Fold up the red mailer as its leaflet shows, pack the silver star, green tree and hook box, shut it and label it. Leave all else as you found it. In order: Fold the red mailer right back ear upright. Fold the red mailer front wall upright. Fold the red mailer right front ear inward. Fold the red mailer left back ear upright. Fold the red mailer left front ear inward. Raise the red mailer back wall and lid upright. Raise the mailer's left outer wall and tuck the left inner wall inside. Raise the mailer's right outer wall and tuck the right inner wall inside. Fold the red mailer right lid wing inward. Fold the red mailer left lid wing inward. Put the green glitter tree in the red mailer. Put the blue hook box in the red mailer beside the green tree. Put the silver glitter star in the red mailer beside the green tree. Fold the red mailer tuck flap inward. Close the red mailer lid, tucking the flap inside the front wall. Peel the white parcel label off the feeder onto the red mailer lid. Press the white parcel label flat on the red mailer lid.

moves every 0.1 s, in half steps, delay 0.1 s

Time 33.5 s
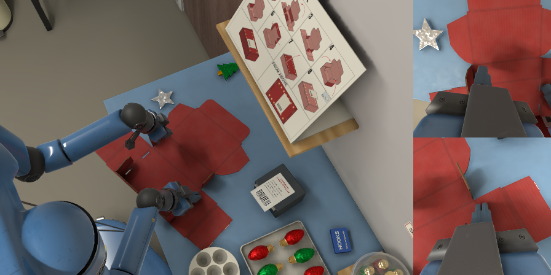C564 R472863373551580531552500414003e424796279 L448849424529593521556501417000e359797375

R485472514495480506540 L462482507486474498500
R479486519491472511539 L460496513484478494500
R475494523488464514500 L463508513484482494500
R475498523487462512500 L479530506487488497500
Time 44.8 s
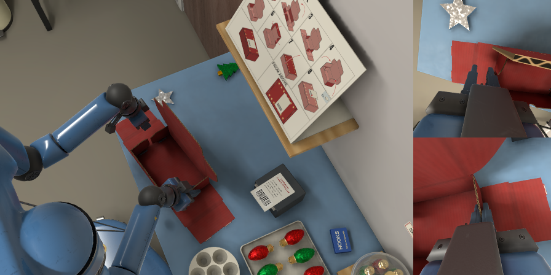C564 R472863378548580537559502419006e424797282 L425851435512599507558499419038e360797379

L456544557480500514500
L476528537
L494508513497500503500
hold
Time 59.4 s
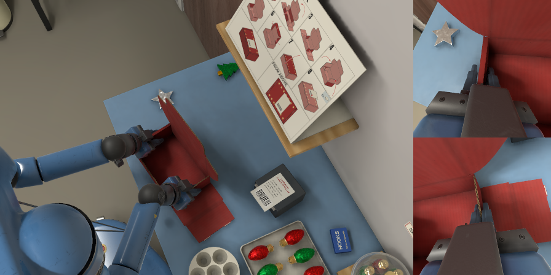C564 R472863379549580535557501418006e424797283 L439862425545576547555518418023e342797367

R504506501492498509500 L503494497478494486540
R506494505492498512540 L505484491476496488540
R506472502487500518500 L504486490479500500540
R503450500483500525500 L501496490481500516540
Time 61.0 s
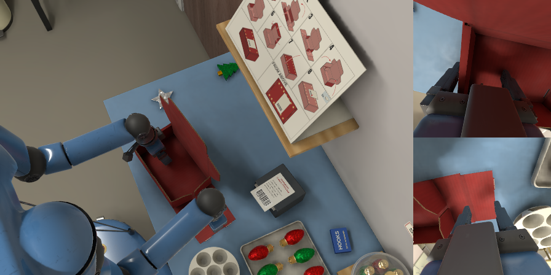C564 R484858350497600506558507419055e427798295 L440865414516598508558497419093e360797376

R506504502
R505502504499500502500 L496528502
hold
hold
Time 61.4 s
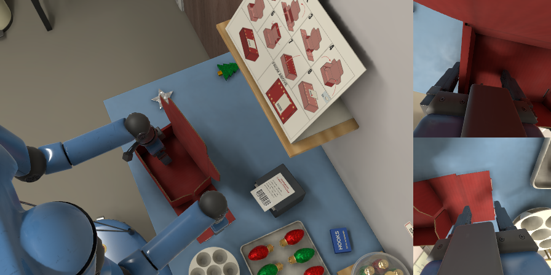C564 R485859350496600506558507419055e427798295 L440865414516598508558498419093e360797376

R507524501498500499500
R513544500
R510540501
R503526503
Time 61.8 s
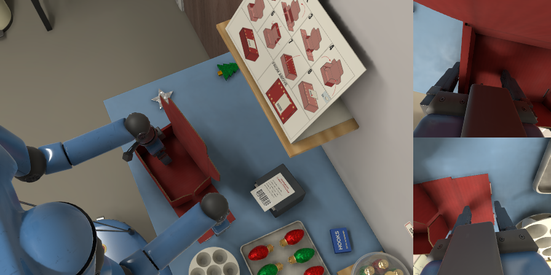C564 R486865350497600505558506419055e428798296 L440865414516598508558498419093e360797376

R495514512
R490508518
R490502518503500503500
R495494512506500505500
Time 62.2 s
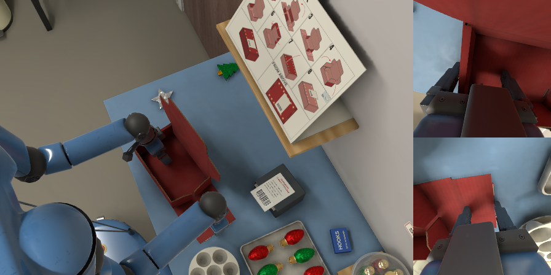C564 R485866351498600504558505418056e428798296 L440865414516598508558498419093e360797376

R496486510509500508500
R495478512511500509500
R495472515515500510500
R493468518519500514500
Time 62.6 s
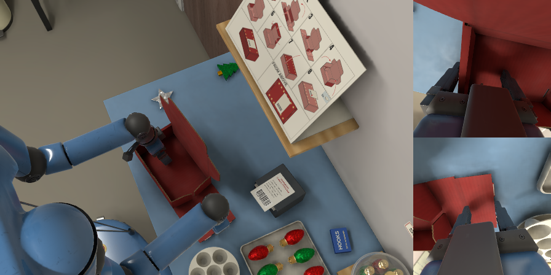C564 R485861352493599511557513419056e428798295 L440865414516598508558497419093e360797376

R488462524521500516500
R481456531521500516500
R475458542521500516500
R468466549522500517500
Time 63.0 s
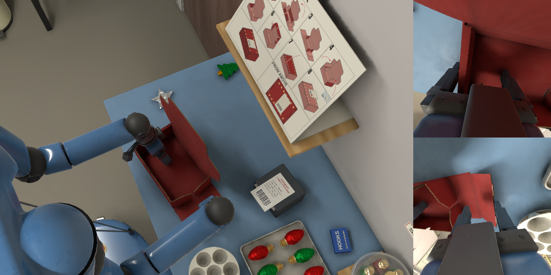C564 R482851356484596524555529422056e427798295 L440865414516598508558498419092e360797376

R466478555526500519500
R469490548526500519460
R503506503515500513460
R539518452505500504460
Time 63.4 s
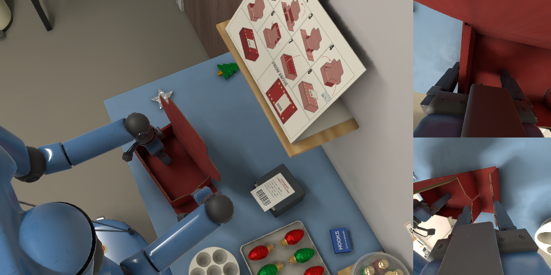C564 R478846362474589537551546427055e428798295 L440865414516598508558497419092e360797376

R553524430500500500500
R554524428497500497500
R548534438498500499461
R535548456502500504500
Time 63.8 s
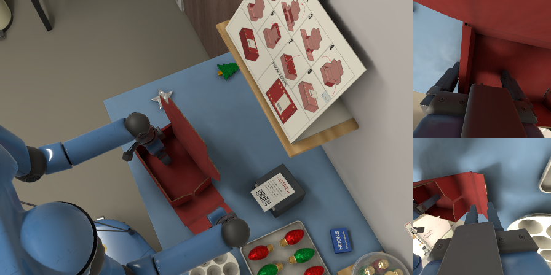C564 R488852347474589538551546427010e429798296 L440865414516598508558497419093e360797376

R516558485503500505500
R496558510505500504500
R481542531
R472520545
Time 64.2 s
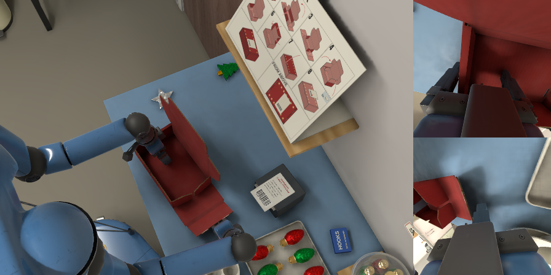C564 R488863347471587541550550429000e432798297 L440865414516598508558498419093e360797376

R468508549
R469500548
R477482539
R486462528500500500536
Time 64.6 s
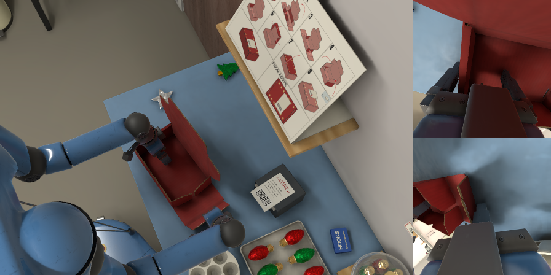C564 R481862357472587540550549429000e429798296 L440865414516598508558498419093e360797376

R489452522
R488452524
R484458531
R479466537
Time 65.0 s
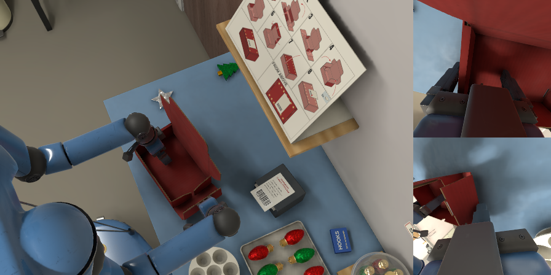C564 R478852361472587540550549429013e427798295 L440865414516598508558498419093e360797376

R475476542
R474484546
R474492546497500497500
R474498546491500495500
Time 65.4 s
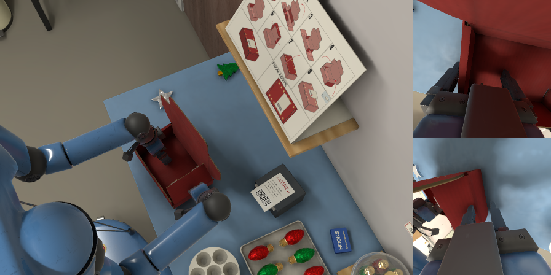C564 R471847371473588539551548428036e428798295 L440865414516598508558498419093e360797376

R476510543485500490500
R481522537479500482500
R491530526477504472500
R504536517480506462500
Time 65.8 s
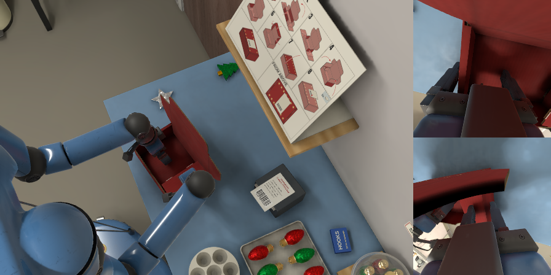C564 R467851378487596526555529422037e429798298 L440865414516598508558498419093e360797376

R515540507488506455500
R519544506493506457500
R515530505497504473500
R509512502
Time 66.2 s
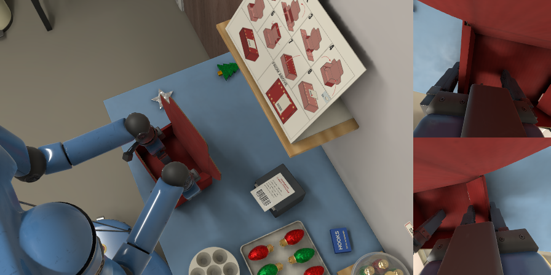C564 R469857379516597519557507418036e428798295 L440865414516598508558497419093e360797376

hold
R504502501500500500500
R504502501501500496500
R510510501507500477500
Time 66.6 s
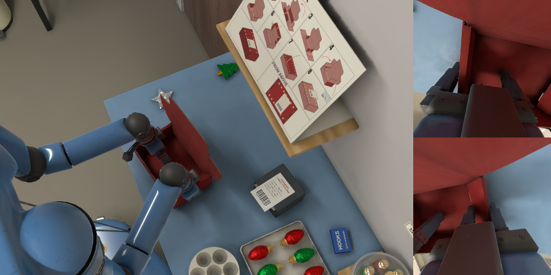C564 R469858379517596520557507418036e427798294 L440865414516598508558497419093e360797376

R514516502514500456500
R514516502518500449500
R514514502516498451477
R514510499509498463500
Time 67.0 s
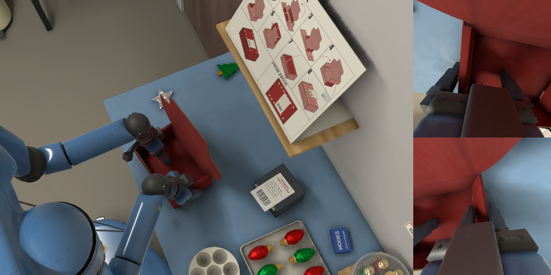C564 R472860379549581531558496419036e425797285 L441865414516598508558497419093e360797376

R514502496498498477500
R515496495492500482500
R513494500493498483500
R510492504495500485500
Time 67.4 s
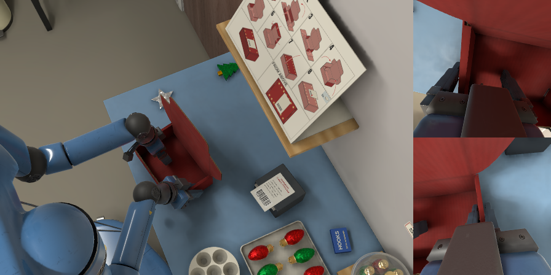C564 R474860377558575530559487420017e425797283 L441865414516598508558497419093e360797376

R510492504496502486500
R509494502498502487500
hold
hold
R509500502498504490510
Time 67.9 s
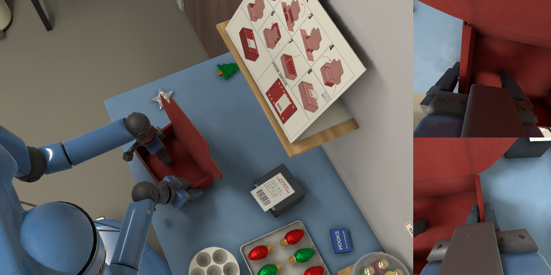C564 R474859377560574530559485421017e425797283 L441865414516598508558497419093e360797376

R510506501
R511510499
R511518496
R511526496
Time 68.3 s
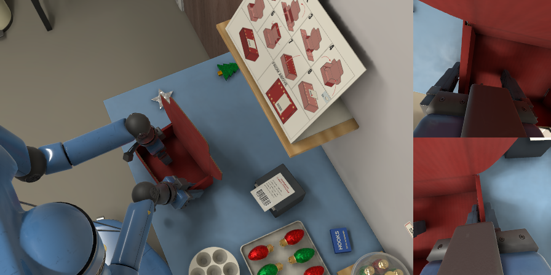C564 R474860377561573530558485420027e425797284 L441865414516598509559497419093e360797376

R510532495497502495491
R510536495
R511540494498502493497
R512538495497502492500
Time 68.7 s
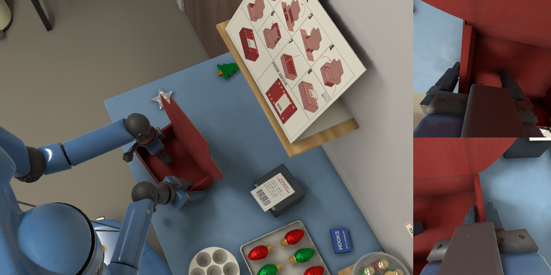C564 R474861377561574529558483421027e426797285 L441865414517598509559497419093e360797376

R514536493496502489500
R515534492496504486500
R515534492496504486500
hold
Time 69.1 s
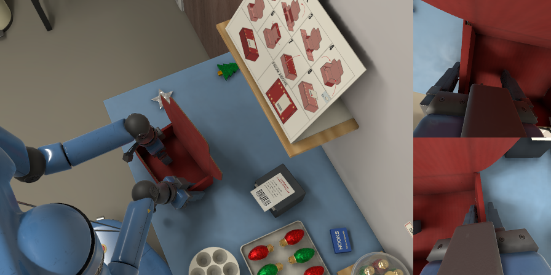C564 R474861377561574528559480422027e426797285 L441865414517598509559497419093e360797376

hold
hold
hold
R515534492495506485496
R516534490492506482500
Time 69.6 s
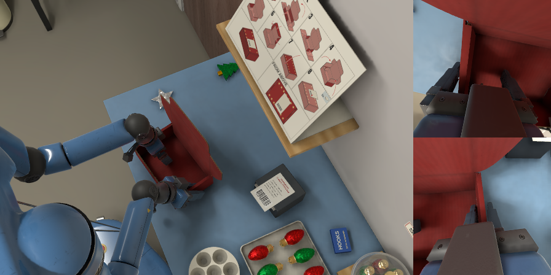C564 R474861377561574527560479423025e426797286 L441865414517598509559497419093e360797376

R516534490493506483500
R516534490494508482500
hold
hold
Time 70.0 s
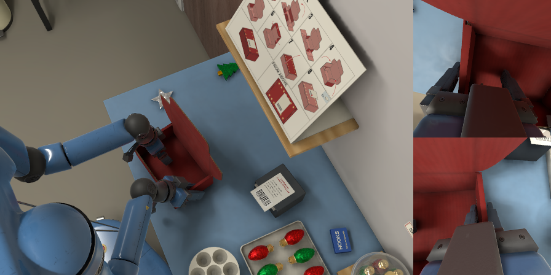C564 R474861377563574524559475423025e426797287 L441865414517598509558497419093e360797376

hold
hold
R512532495504506490510
R511534496507506492500
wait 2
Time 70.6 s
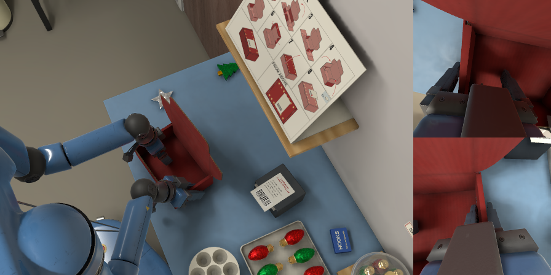C564 R474861377563574525558478422023e426797287 L441865414517598509558497419093e360797376

R511534496501502490500
hold
hold
hold
R508520499511504502518 L496532502
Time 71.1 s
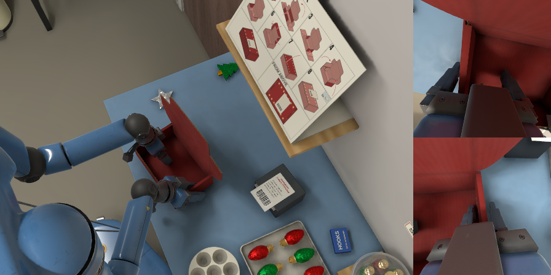C564 R474861377562574525558477422035e426797287 L441865414517598509558497419093e360797376

R505508504519504514500 L496536502
R503492508522502517500
R501476511521500518500
R502452507515500513500
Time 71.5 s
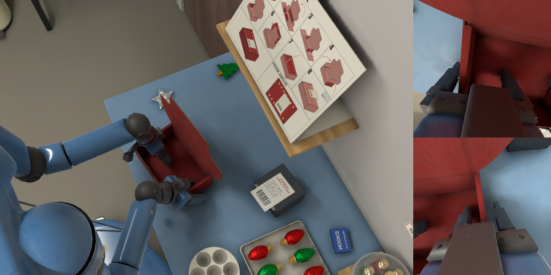C564 R473860378552579533559495419053e424797282 L441865414516598508559498419093e360797376

R504432501510500506500
R508426499506498502500
R515432497506492500500
R535452488504476493500
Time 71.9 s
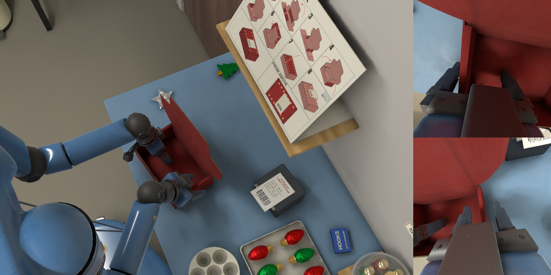C564 R474844377548578540560504420053e422796278 L441865414516598508559498419093e361797376

R554470481502460483500
R557478478501456477500
R554478478501456477500
R551478481501458474500
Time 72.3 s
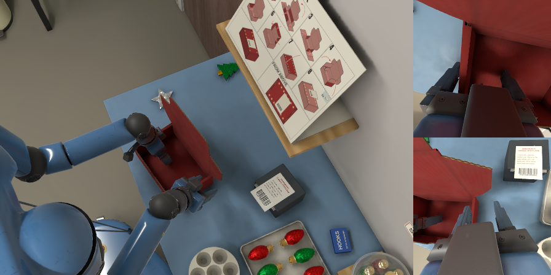C564 R484837372544572555581496441053e412794275 L441865414516598508559498419093e361797376

R551480484502460473500
R551482486505462473500
R555482497508460470500
R559482511508456467500
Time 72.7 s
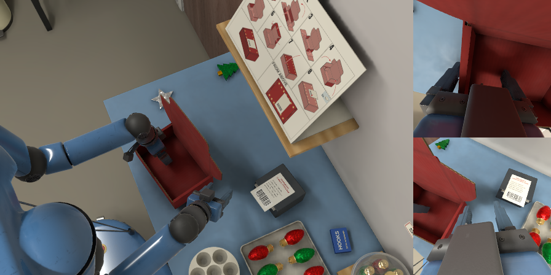C564 R495831368538561570592480467053e408795282 L441865414516598508559498419093e361797376

R552480532512456465500
R538482551516456466500
R512490550512468476500
R483500535
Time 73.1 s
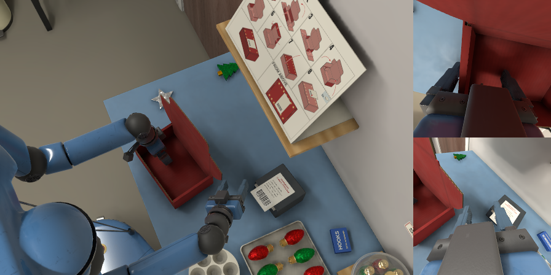C564 R504826375526544586591458494053e418797290 L441865414516598508558498419093e361797376

R461506514
R450508499499498502500
R448510502496492505500 L493536499
R451512511491484511500
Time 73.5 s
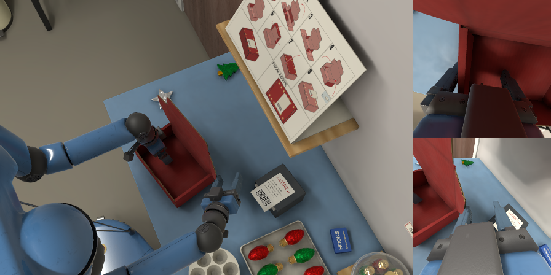C564 R496827375524543587590457497052e412796286 L441865414516598509559498419092e361797376

R462514517487472518500
R473514522483462525500
R478516526479458527500
R479514530478458529500
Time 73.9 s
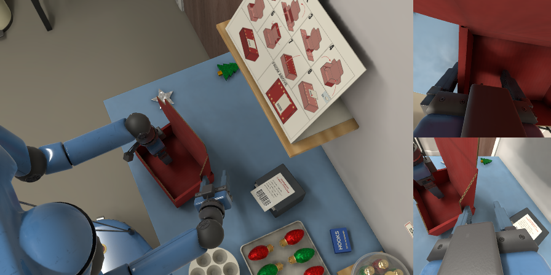C564 R487829379497554584593471522052e422797292 L441865414516598509559498419092e361797376

R480516535478458529500
R479514543481460526500
R482514548484468521500
R487512552488480514460
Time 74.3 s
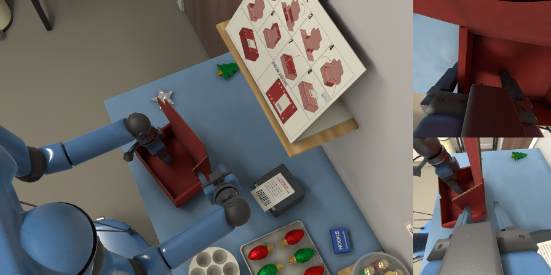C564 R482832388458561567583496555053e440796304 L441865414516598509559498419092e361797376

R492508540495490506460
R497504521499498502460
R499504510
R502504507500500500470
